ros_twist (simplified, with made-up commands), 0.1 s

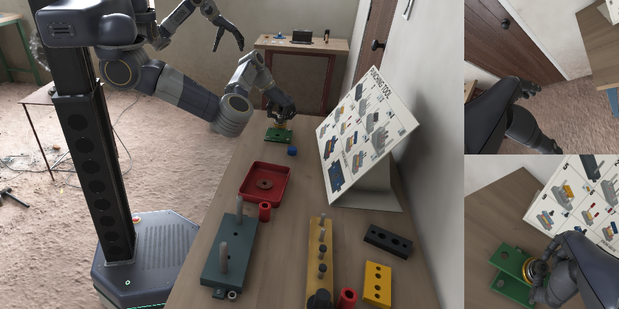R 565 -39 889, 0 0 -100, 93 -38 0, 15, tips 18 26 107, 17 67 108, 7 45 63, -10 43 56, -22 41 51. L 425 337 1052, 0 0 -100, -100 0 0, 96, tips 15 12 123, 21 -106 124, 4 -106 125, -13 -107 122, -28 -104 102. Base. Camera 227 -1031 1425, 13 82 -55, 99 -16 0

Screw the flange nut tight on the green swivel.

right_twist: {linear: {x: 0.002, y: 0.003, z: 0.000}, angular: {x: 0.02, y: 0.02, z: 1.95}}
right_gripper: {position: 0.019}
right_thumb: {thumb_x: 0.000, thumb_y: 0.000, thumb_z: 0.000}
right_index: {index_x: 0.000, index_y: 0.000, index_z: 0.000}
right_middle: {middle_x: 0.000, middle_y: 0.000, middle_z: 0.020}
right_ring: {ring_x: 0.000, ring_y: 0.000, ring_z: 0.000}
right_little: {little_x: 0.000, little_y: 0.000, little_z: 0.010}
left_twist: {linear: {x: 0.000, y: 0.000, z: 0.000}, angular: {x: 0.00, y: 0.00, z: 0.00}}
left_gripper: {position: 0.096}
left_thumb: {thumb_x: 0.000, thumb_y: 0.000, thumb_z: 0.000}
left_index: {index_x: 0.000, index_y: 0.000, index_z: 0.000}
left_middle: {middle_x: 0.000, middle_y: 0.000, middle_z: 0.000}
left_ring: {ring_x: 0.000, ring_y: 0.000, ring_z: 0.000}
left_little: {little_x: 0.000, little_y: 0.000, little_z: 0.000}
cmd_vel: {linear: {x: 0.000, y: 0.000}, angular: {z: 0.00}}
